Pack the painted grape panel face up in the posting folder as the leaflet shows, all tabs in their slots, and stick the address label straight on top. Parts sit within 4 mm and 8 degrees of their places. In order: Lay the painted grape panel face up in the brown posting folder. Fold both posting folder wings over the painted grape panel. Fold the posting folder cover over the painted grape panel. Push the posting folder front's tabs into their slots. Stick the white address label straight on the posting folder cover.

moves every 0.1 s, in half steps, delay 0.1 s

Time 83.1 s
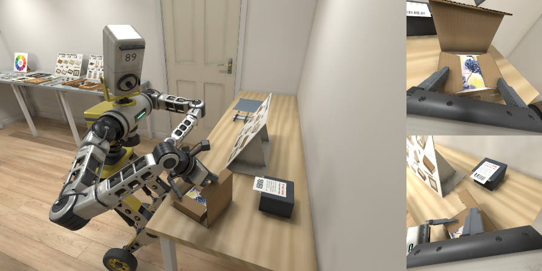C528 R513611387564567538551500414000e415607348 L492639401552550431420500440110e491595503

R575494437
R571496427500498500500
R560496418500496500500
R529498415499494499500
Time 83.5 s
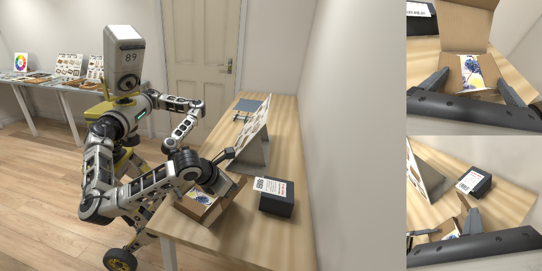C528 R529609372563567540553501415000e430609353 L492639401552550431420500440110e491594503

R496498414499496499500
R468502411500498500500
R452510418500498500500
R455532440500496500500
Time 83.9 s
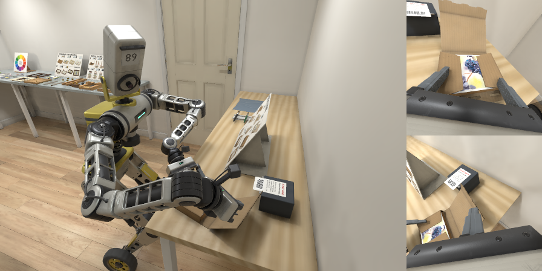C528 R526609354562567542556501417000e433605353 L492639401552550431420500440110e491594503

R468554467500492500500
R480578491500490500500
R487590507500490500500
R489596511500490500500
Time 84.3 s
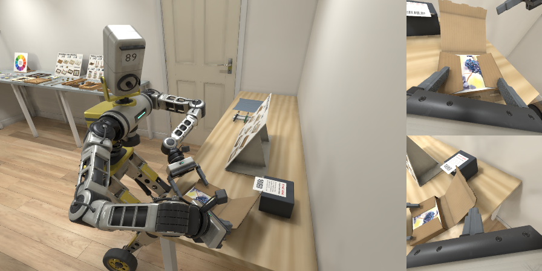C528 R519622348559567546561500421000e425608351 L492639401552550431420500440110e491594503

R489590511499488501500
R493556507
R500520503500498500500
hold
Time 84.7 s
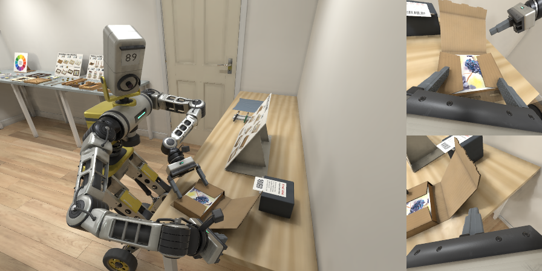C528 R517637350556567549566500425000e422614351 L492639401552550431420500440110e491594503

hold
R525514500493490490540
R548528506489482480540
R544528524489484483540
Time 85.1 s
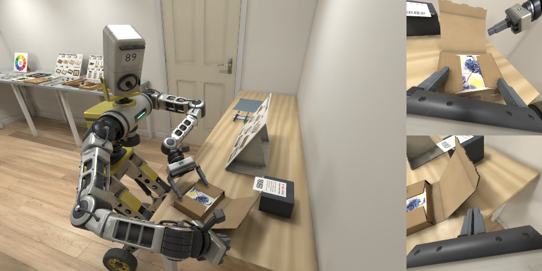C528 R521639350557566550569494428018e424615352 L492639401552550431420500440110e491594503

R521518538492490491526
R496510535
R476506527503504503500
R469504517510510507500
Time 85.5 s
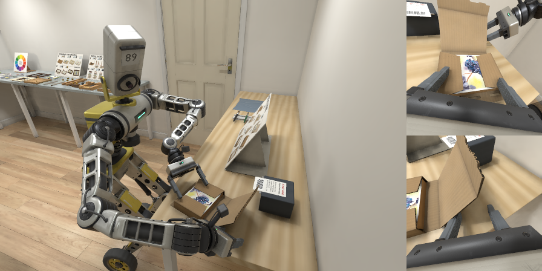C528 R523642357558565550573486433059e426618354 L492639401552550431420500440110e491594503

R472504514513512510500
R473506513513514510500e468504493
R473506513510512510500
R479496513507506507500
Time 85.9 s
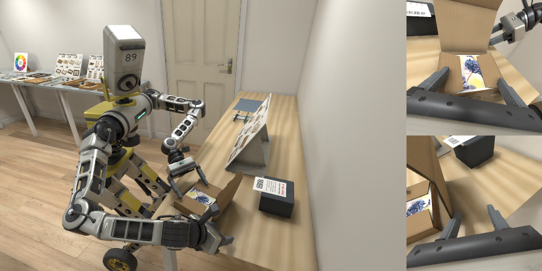C528 R517643360558564550567498425059e417618352 L492639401552550431420500440110e491595503

R486480508
R486474511500500500500
R483476514
R479482518
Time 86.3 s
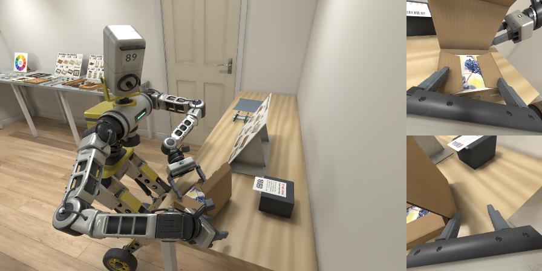C528 R513639363558564550565500424058e412616350 L492639401552550431420500440110e491595503

R476488521
R473494521501504501500
R473498524503510503500
R480496531507518507500
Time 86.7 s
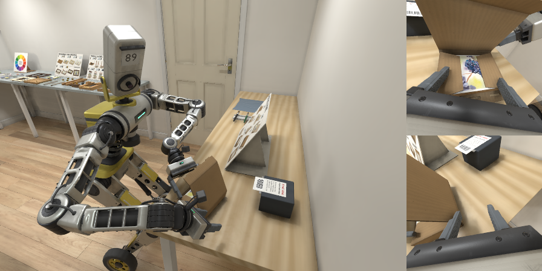C528 R508636367560564548563500422059e405611348 L492639401552550431420500440110e491594503

R488490537514524511500
R493488547518528513500
R494486548518526513500 L499512501
R497490531511516509500 L500504503e499492496
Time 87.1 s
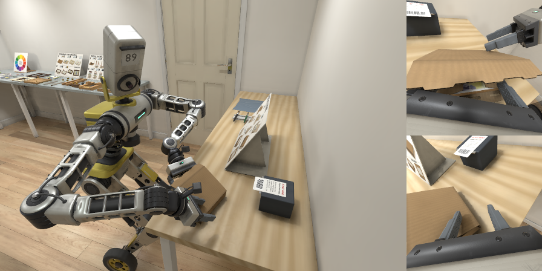C528 R505634376563564544547513413059e399603346 L492639401552550431420500440110e491595503

L497496506e501482501
L486482520
R500500500 L474470534
R500500500500500500500 L469466542
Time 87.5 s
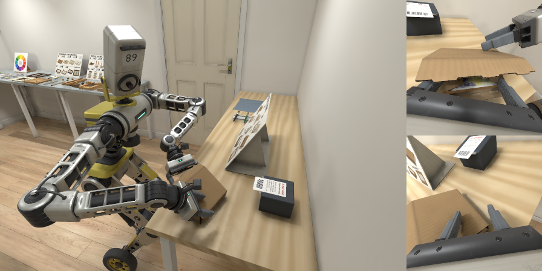C528 R505633378564564543542517411059e399600346 L490636404552551431420500440110e492592504

L469468542
L480480525
L493492507
hold
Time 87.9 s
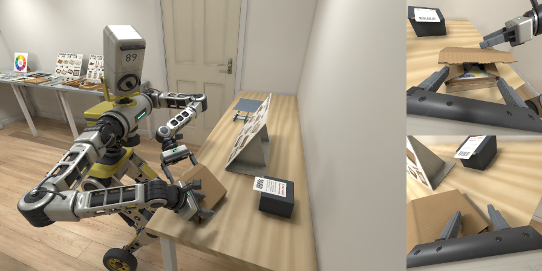C528 R505633378564564543542517411059e399600346 L485631411552551431420500440110e493588509

hold
hold
hold
L493502499508512503460
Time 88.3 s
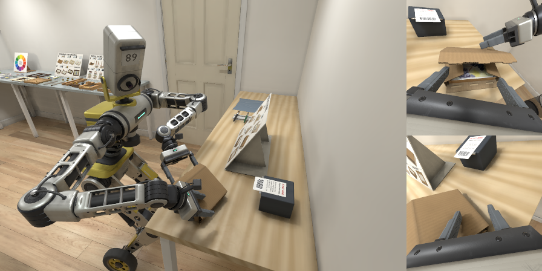C528 R505633378564564543542517411059e399600346 L485631411552551431420500440110e493588509

L483502497514524506460
L482500498516528507460
L479502498516528507460e499464510
L480500500517526506460e499462510
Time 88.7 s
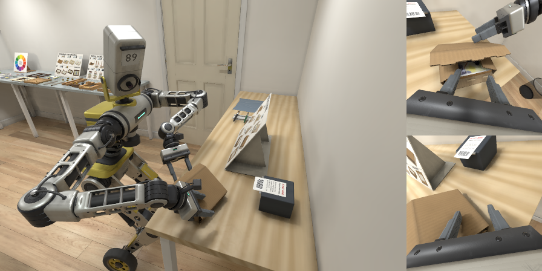C528 R505633378564564543542517411059e399600346 L482631410537560429411502454043e494584511

L480502500517526506470e496466504
R497508503 L480502500516528507500
R493516504 L480502500516528507500
R491524506 L479500501516526507500
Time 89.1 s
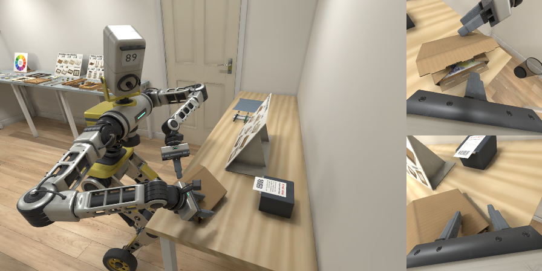C528 R505634379564564543542517411059e398600346 L477631410520570432403502474000e493577513

R491526506 L480500500516524507500
R494524503 L489500500510516504500
R499520501
R500514500
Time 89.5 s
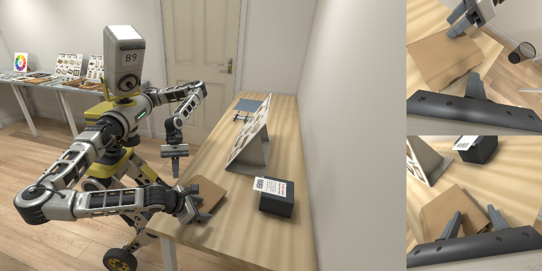C528 R503638379564564543542517411060e397598346 L474631411508576436401500488000e492572512

R497512500
hold
hold
L499510479500502500500
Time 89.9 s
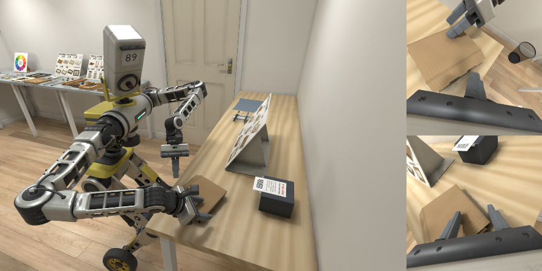C528 R504638380564563543542518411060e397598346 L474631411508576436401500488000e492572512

L496520459
L495524452
R497512500497500503500 L497524455
R494512503 L499530473500502500500e493514473
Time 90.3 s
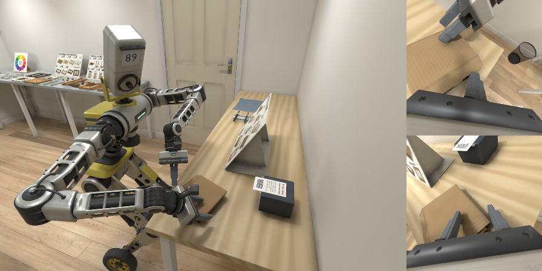C528 R504638379564563543542518411060e397598346 L473635402507577436401500489000e491576506

R491512506497502503500 L499534490
R487512507 L501530499
R486510508 L500524500
R484510510 L500520500
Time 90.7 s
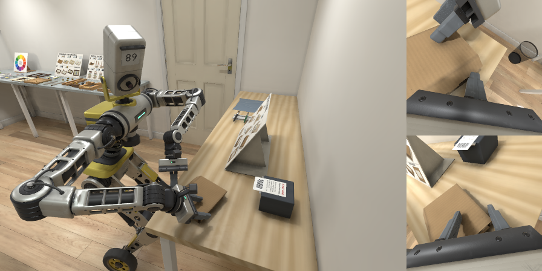C528 R502638381565563542541518410060e396594346 L473642400507576436401500490000e490579501

R486508508 L501516499
R484508507 L504514499
R487506507 L506514497
R491506503 L509504494
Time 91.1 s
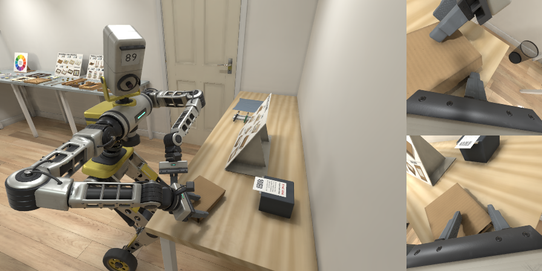C528 R500638382565564542541517410060e396586346 L473644400506576436400500490000e490581501

R494504503 L510500493
L511498492
L511496492
L509494494
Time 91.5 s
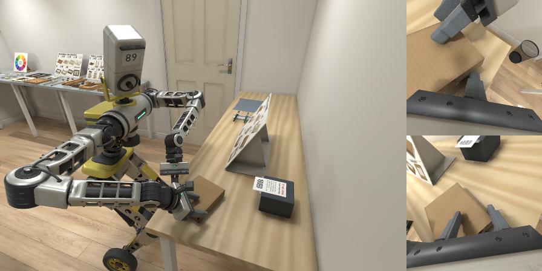C528 R500638382565564542541517410060e396584346 L474645399506577436400500490000e490582501

R496506501
R496510501 L504498499
R496512501 L503500500
R496516501 L501502501
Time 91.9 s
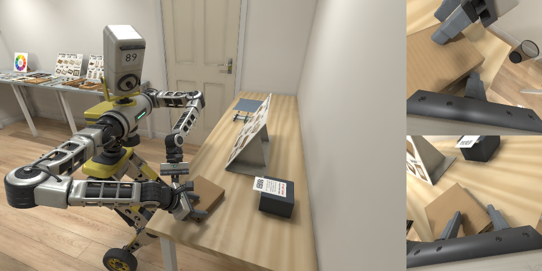C528 R500638382565564542541517410060e396584346 L474645399506577436400500490000e490582500

R496520501 L500504503
R496520501
R496516501 L500500500
L499500501
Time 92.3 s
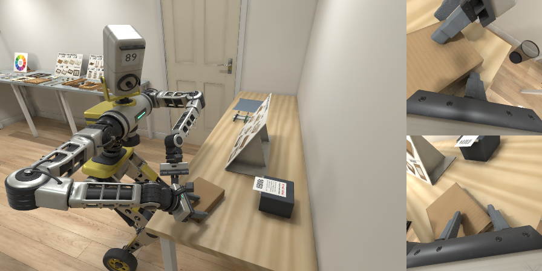C528 R500639382565563542541517410060e396585346 L474646399506577436400500490000e490582501

hold
hold
hold
R500498497497500503504 L490490507
R506482494500500503500 L483476514
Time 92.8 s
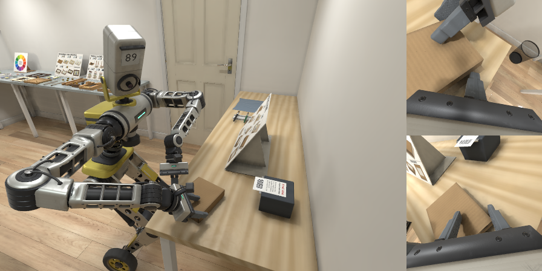C528 R500639382565563542541518410060e396586346 L473645400507576436401500490000e490582501

R514466500507508501500 L486458520500496500500
R516462510514516503500 L496450527499492499500e503460525
R517470517520520506500 L521462538497484500500e507468538
R520478517523522506500 L546478547496478499500
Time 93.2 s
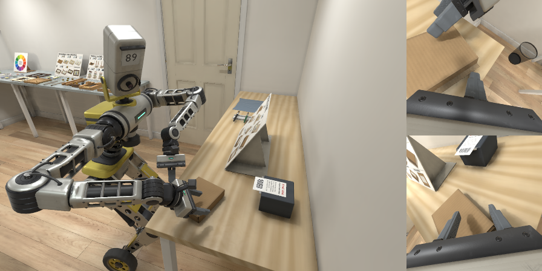C528 R502634383566563542535524409064e396588346 L471637404509576436401500487000e491576505

R524482516524524504500 L562486554494472497500
R524480521527524504500 L566488561493470499500
R524482521528526506500 L569488564493468499500
R523482520527526507500 L570488565494468497500e505496562
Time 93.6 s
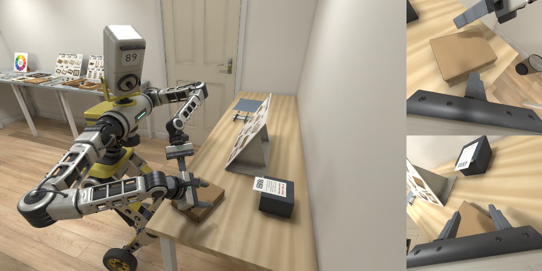C528 R507629387571557541518542411064e398602346 L483633416523573435405500467000e494575518

R523482520527526504500 L551492546496476499500
R525482520527526504500 L520498517
R527484519528526506500
R527486519528526506500 L499500499
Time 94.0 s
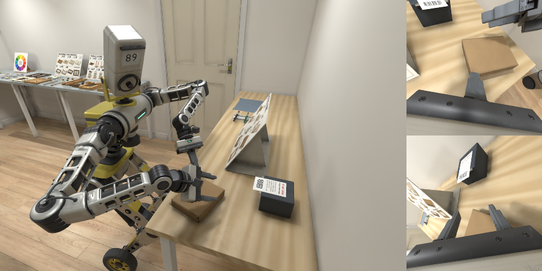C528 R512625391576552538499560420064e403609348 L494631426534570438412500452000e495575527

R527488519528526506500 L500500500
R528488517527526507500
R530488516527528507500
R530492516528528506500
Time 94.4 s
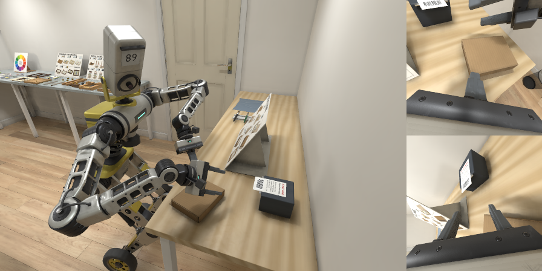C528 R519622395581549533481575436064e411617351 L494631426534571438412500452000e495575527

R532494516527526504500
R534494514527526504500
R534496514528526506500
R535500513528526506500
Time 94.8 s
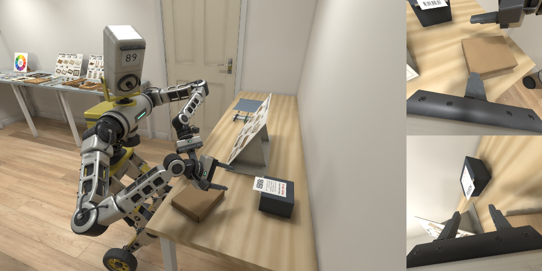C528 R526620399585546526467585458064e420626356 L494631426534571438412500452000e495575527

R538500513525526506500
R538502513525526506500
R538502513528526506500
R538502513528526506500
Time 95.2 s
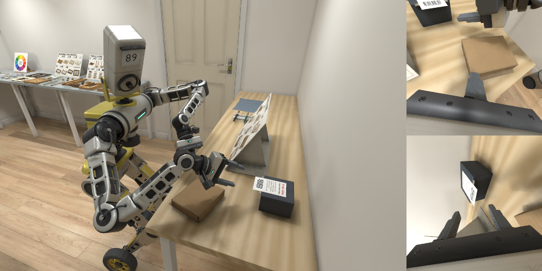C528 R534620402587545518457589484064e430632364 L494631426534571438412500452000e495575527

R538502513525526506500
R538502513525526506500
R525502509518518504500
R510500504507508501500
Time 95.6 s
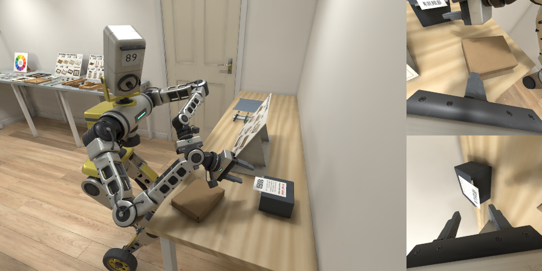C528 R543621404588546510453587512064e440636374 L494631425534571438412500452000e495575527

hold
hold
hold
hold
Re496492490
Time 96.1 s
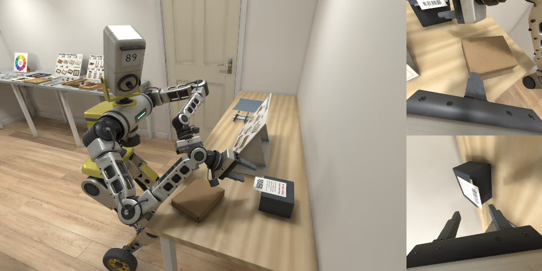C528 R544621405588547508453586517064e442637376 L494631425534571438412500452000e495575527

Re493476470
Re492460458
Re492454455
Re493450456
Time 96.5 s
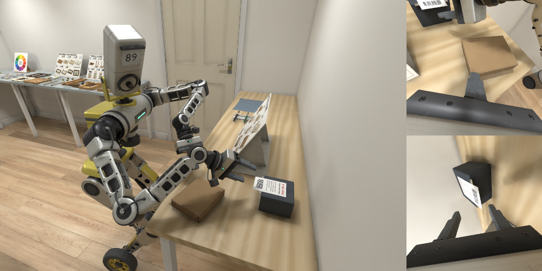C528 R544621405588547508453587516064e441632371 L494631425534571438412500452000e495575527

Re493450462
Re495450466
Re496456473
hold
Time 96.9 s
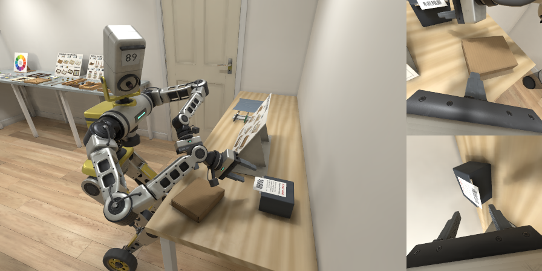C528 R544621405588547508453587516064e440621362 L494631426534571438412500452000e495575527

R500500500
hold
hold
R510508496
R521516493
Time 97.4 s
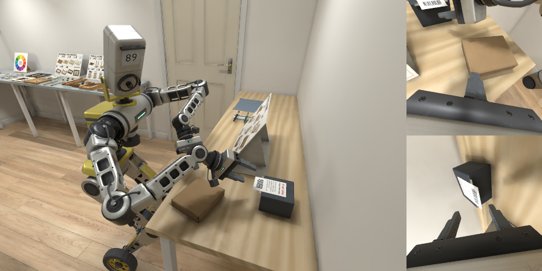C528 R544621405588547508453586516064e440618361 L494631425534571438412500452000e495575527

R524518493
R521516493
R520512492e506498503
R521508493e508496503
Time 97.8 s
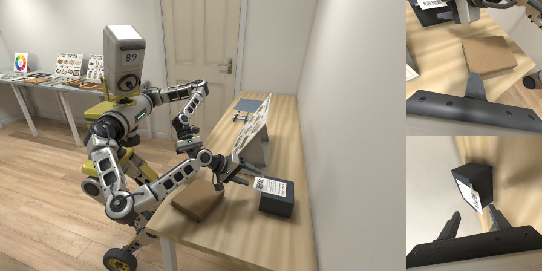C528 R549624403588547508452586516064e441619362 L494631426534571438412500452000e495575527

R520504494e508498506
R517504494
R510502496
hold
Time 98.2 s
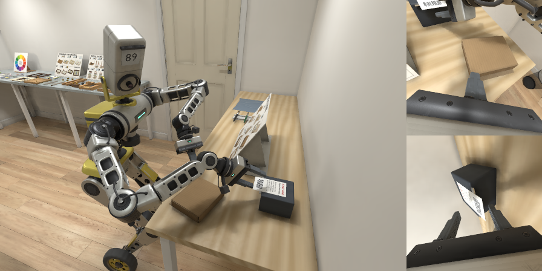C528 R553626402588547508453586516064e443619364 L494631426534571438412500452000e495574527

hold
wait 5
R499498499500500500460
R499496499500500500460
R500496500501500499460
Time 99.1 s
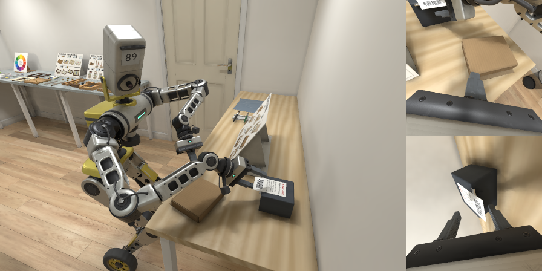C528 R553626401588547508453586516050e443619364 L494631425534571438412500452000e495574527

R500498500500500500476
hold
R501498499500500500500
hold
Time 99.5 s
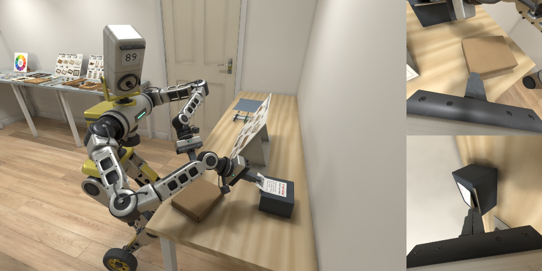C528 R553625402588547509452586516000e443619364 L494631426534571438412500452000e495574527

hold
hold
hold
R500482500
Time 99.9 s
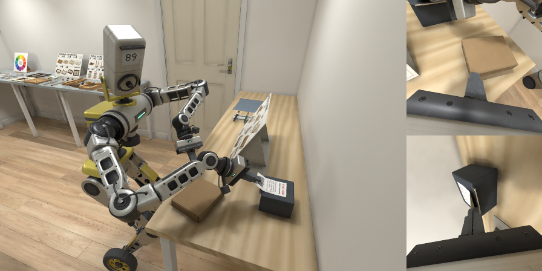C528 R553625402588547509452586517000e443618364 L494631426534571438412500452000e495574527

R497462500
R489450506
R480450506500498500500
R467458504500488500500
